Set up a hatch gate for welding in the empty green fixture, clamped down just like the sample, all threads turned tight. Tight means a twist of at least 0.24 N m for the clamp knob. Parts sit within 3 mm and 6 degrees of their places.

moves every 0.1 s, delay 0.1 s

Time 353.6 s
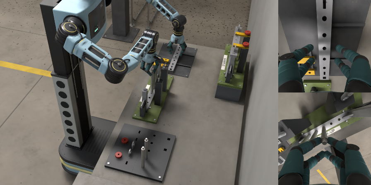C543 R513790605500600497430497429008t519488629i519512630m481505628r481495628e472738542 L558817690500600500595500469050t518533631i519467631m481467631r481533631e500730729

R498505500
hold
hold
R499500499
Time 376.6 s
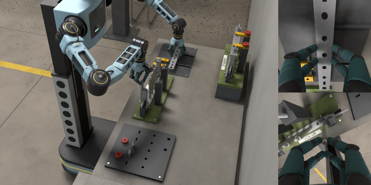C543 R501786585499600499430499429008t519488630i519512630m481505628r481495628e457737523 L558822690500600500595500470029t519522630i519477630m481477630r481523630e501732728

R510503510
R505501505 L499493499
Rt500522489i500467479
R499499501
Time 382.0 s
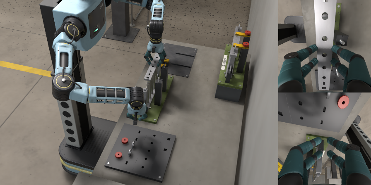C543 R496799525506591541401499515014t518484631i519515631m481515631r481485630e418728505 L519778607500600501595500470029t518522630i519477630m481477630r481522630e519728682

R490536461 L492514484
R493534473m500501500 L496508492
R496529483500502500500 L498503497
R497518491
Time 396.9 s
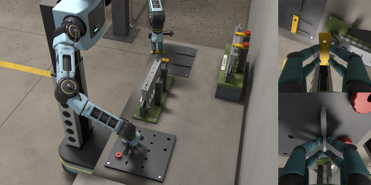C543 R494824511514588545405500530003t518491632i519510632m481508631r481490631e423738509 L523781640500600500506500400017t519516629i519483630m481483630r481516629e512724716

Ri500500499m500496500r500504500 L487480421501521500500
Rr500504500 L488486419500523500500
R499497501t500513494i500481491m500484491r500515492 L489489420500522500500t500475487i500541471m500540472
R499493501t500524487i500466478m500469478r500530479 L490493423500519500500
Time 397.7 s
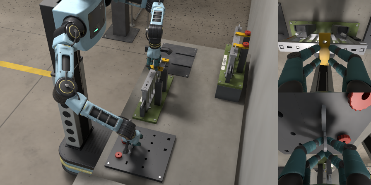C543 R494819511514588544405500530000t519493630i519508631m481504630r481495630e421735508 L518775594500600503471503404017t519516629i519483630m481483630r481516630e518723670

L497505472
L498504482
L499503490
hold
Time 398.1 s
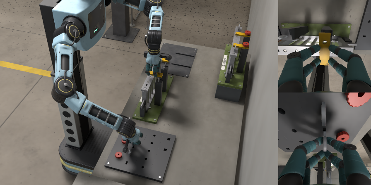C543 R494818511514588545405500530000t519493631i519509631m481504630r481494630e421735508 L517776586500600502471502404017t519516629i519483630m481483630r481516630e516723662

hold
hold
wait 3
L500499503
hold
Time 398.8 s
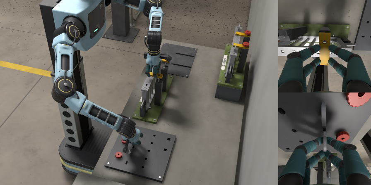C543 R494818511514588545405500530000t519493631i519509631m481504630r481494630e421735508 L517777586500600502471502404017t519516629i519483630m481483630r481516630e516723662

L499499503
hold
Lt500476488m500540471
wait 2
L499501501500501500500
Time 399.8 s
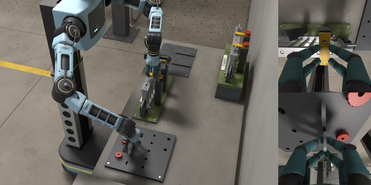C543 R494818511514588545405500530000t519493631i519509631m481504630r481494630e421735508 L517778586500600502470502405017t519516629i519483630m481483630r481516630e516724662

L499509502
L499511502
L499512502
L499512501
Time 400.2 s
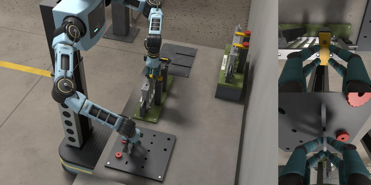C543 R494818511514588545405500530000t519493631i519509631m481504630r481494630e421735508 L517782586500600502470502405017t519516629i519483630m481483630r481516630e516725662

L499510501
L499508501
L499505501
L499503502
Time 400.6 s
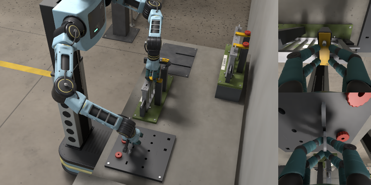C543 R494818511514588545405500530000t519493631i519509631m481504630r481494630e421735508 L517785586500600502470502405017t519516629i519483630m481483630r481516630e515727662

Ri501476487r500519489
Ri501476487
Ri501476487
Rt500515492i501477487
Ri501477487
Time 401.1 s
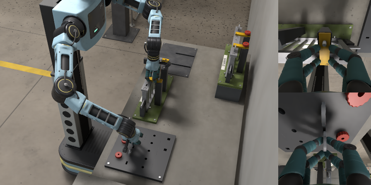C543 R493818511514588545405500530000t519493631i519509631m481504630r481494630e421735508 L517785586500600502470502405017t519516629i519483630m481483630r481516630e515727662

R500497502i501477487 Lt500482492i500533480m500533481r500469482
R500489504t500514493i501476487 L500500501t500494498i500513495m500512495r500488496
R501477507i501476487 Lt500501500i500499500m500499500r500501500
R502462513i502476487 Lt500503500i500497500m500497500r500503500
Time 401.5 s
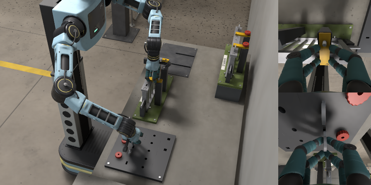C543 R494816511514588545405500530000t519493631i519509631m481504630r481494630e420733507 L517785586500600502470502405020t519518629i519482630m481482630r481518630e515727662

R504450521i502476487 Lt500503500i500497500m500497500r500503500
R506449531t500516491i502474485m500478486r500521487
R508453540500499500500t500519490i502470482m500474483r500525484 L500498502
R510459550t500521488i501466478m500471479r500529480 L500493505
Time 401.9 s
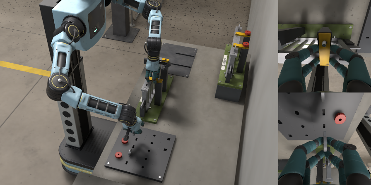C543 R495801519514589544405500530000t519493631i519509631m481504630r481494630e416727505 L517785586500600502470502405025t519521629i519479630m481479630r481520630e515727662

R512463557t500524485i501463473m500467475r500532476 L501486509
R513464566t500526482i501460468m500464470r500535471 L501478517
R514465571t500529480i501458464m500462466r500538467 L503473526t500499500
R514465575i501458464 L504477537t500501501i500498501m500498501r500502501
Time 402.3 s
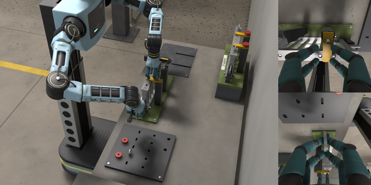C543 R500790538514589544405500530000t519494630i519509631m481504630r481495630e417726505 L518780590501600501470502405025t519521629i519479630m481479630r481520630e517725666

R515465575t500528481i501458463 L506485547t500503501i500497501m500497501r500503501
R515465574500500500500i501458464 L508493558499501501500r500503501
R515467570t500523486i502463472m500467474r500532475 L509499568
R513474563t500518490i502469480m500474482r500526483 L511501576i500498500m500498500r500502500
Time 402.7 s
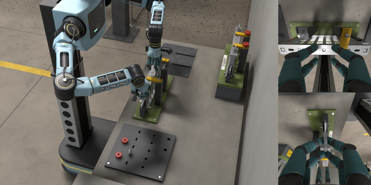C543 R504779561513589544405500530000t519494630i519509631m481504630r481495630e427730507 L520776606501600500470500405030t519523630i519477631m481477631r481523631e520724682

R511483555t500513494i502476486m500481488r500518489 L512503582t500501500
R508494545500499500500i502476486 L512504583t500501501r500501500
R507502536i502476487 L512507583t500502501i500498500m500498500r500502500
R505505526i502476486 L512515582
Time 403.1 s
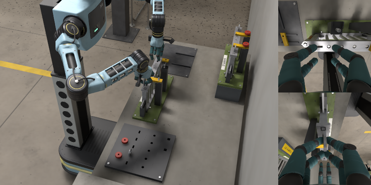C543 R508776576513589543404500529000t519492631i519509631m481504630r481494630e437734510 L524777631500600499469499405033t519525631i519475631m481475631r481524631e516723707

R503506517500500500500i502476487 L512525580
Ri502476487m500481489 L512535578t500501500
R500502504i502476487 L512541576
Ri502476486 L511545572
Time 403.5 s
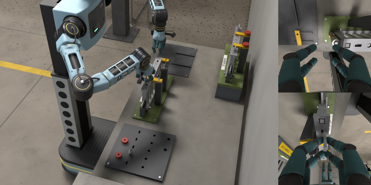C543 R509778580513589543404500529000t519493631i519509631m481504630r481494630e439736512 L529787655500600500469499405036t519526631i519474631m481474631r481526631e504722727

Ri502476486 L510546567
Ri502476486 L508547560
Ri502476486 L507547552500500499500
Ri502476486 L505547543
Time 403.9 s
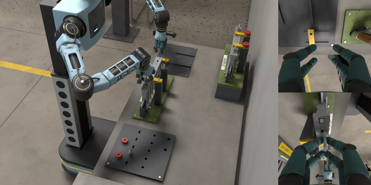C543 R509778581513589543404500529000t519492631i519509631m481504630r481494630e439736512 L532802675499600500469500405036t519526631i519474631m481474631r481526631e495722737

Ri502476486 L504546534
Ri502476486 L503540525
Ri502476486 L502531517
Ri503476486 L500519509
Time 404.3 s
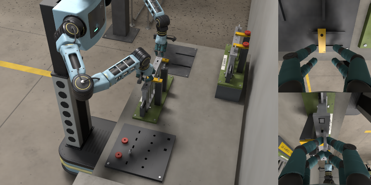C543 R509778581513589543404500529000t519492631i519509631m481504630r481494630e439736512 L533815684500600500469500405036t519526631i519474631m481474631r481526631e493724738

Ri503476486 L499509504
Ri503476486
Ri503476486
Ri503476486 L499500500
Ri503476486
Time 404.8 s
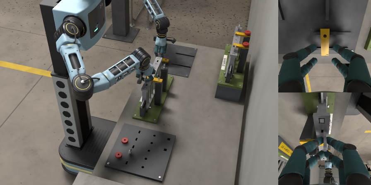C543 R509778581513589543404500529000t519492631i519509631m481504630r481494630e439736512 L533818685500600500469500405036t519526631i519474631m481474631r481526631e492724738

Ri503476486
Ri503476486
Ri503476486 L499499499
R498500499i503476486 L499499498
Ri503476486
Ri503476486
R499500499i503476486
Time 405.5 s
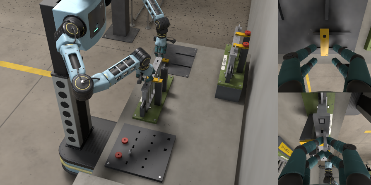C543 R509778580513589543404500529000t519492631i519509631m481504630r481494630e439736512 L533818685500600500469500405036t519526631i519474631m481474631r481526631e493724738

Rt499514493i503476486
Ri503476486
Ri503476486
R500500500i503476486 L499502500
R503501499499499502500i503476486 L499507500500499500500
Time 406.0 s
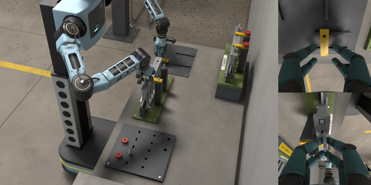C543 R509778580513589543404500529000t518492631i519509631m481504630r481494630e439736512 L533818685500600500469500405036t519526631i519474631m481474631r481526631e493725738

R504502499i503476486 L499513500
R504503499i503476486 L499517500
R502504499i503476486 L499518501
R500505499i503476486 L498516500e506505494
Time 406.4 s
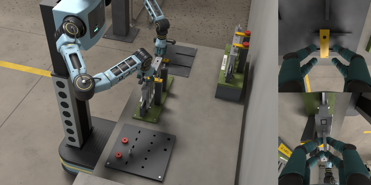C543 R510779580511590543404498528000t518492631i519509631m481504630r481494630e441736513 L533822685500600500470500405036t519526631i519474631m481474631r481526631e494727736

R499506499i503476486e501499500 L498513500t500489500i500511500m500511500r500489500
R498506500i503476486 L498509500t500495499i500507499m500506499r500494499
R499505500i503476486 L499505500t500485495i500522493m500521493r500478493
Ri502476486 Lt500495500i500505500m500504500r500495500
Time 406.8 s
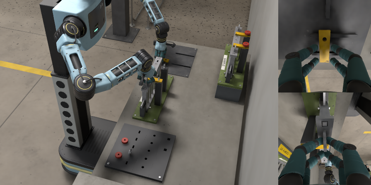C543 R510781580511590543404498528000t518493631i519509631m481504630r481494630e441736513 L533826685500600500470500405023t519519631i519481631m481480630r481519631e495727735

Ri502476486 Lt500497499i500506499m500505499r500495499
R499500500i502476486 Lt500485494i500523490m500522491r500477490
Ri502476486 Lt500474486i500539476m500538477r500462477
Ri502476486 Lt500472484i500541471m500540473r500460472
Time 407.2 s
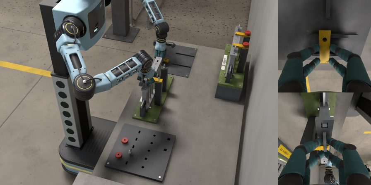C543 R510781580511590543404498528000t518493631i519509631m481504630r481494630e441736513 L533826685500600500470500405018t519517630i519483631m481483630r481517630e495727735

Ri502476486 Li500541471m500540472r500460472
Ri502476486 Lt500480489i500536475m500536476r500464475
Ri502476486 L499501500t500486494i500525483m500527483r500477485
Ri502476486 L499498500t500488496i500522487m500524486r500480489
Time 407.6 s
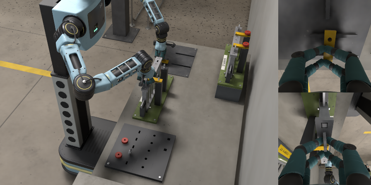C543 R510781580511590543404498528000t518492631i519509631m481504630r481494630e441736513 L533826685500600500470500405000t519505624i519496625m481494626r481503624e495727735

Rt501514494i502476486 L499492500t500509506i500495504m500497503r500507505
Ri502476486 L499485500t500500502i500508498m500509497r500494499
Ri502476486 L499483500t500494498i500514493m500515493r500487494
Rt500514493i502476486 Lt500506503i500491504m500493503r500509504
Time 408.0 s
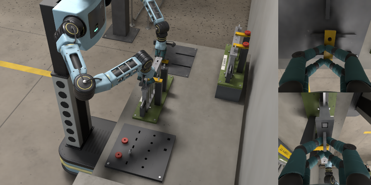C543 R510782580511590543404498528000t518492631i519508631m481504630r481494630e441736513 L533823685500600500470500405000t519509628i519496627m481493628r481505627e494726736

Ri502476486 Li500489504
Ri502476486 L499497500
Ri502476486
Ri502476486 Lt500502500i500496501m500496501r500503501
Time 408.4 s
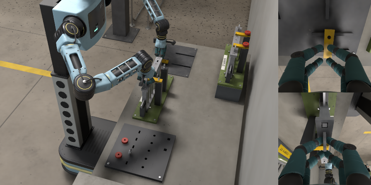C543 R510781580511590543404498528000t518492631i519508631m481504630r481494630e441736513 L533821685500600500470500405011t519514631i519487631m481487631r481513631e494725737

Ri502476486 L499498499t500511500i500487500m500487500r500512500
R499499500500501499500i502476486 L498496498i500488500
Ri502476486 L498494497500501500500
Ri502476486 L498492497500502500500
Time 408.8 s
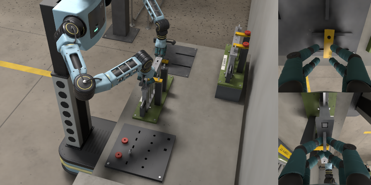C543 R510781580511590543404498529000t518492631i519508631m481504630r481494630e441736513 L533820685500600500470500405031t519524631i519477631m481476631r481523631e494725737

R499500500i502476486 L498492496500503500500
Ri502476486 L498494496500503500500
Ri502476486 L498497496
Ri502476486 L498499496
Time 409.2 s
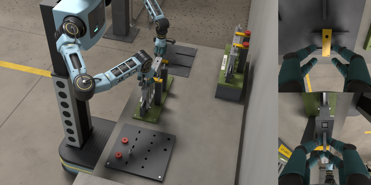C543 R510781580512590543404499529000t518492631i519508631m481504630r481494630e441736513 L533818683500600500467500405036t519526631i519474631m481474631r481526631e494724737

Ri502476486 L498500497
Ri502476486
Ri502476486
Ri502476486
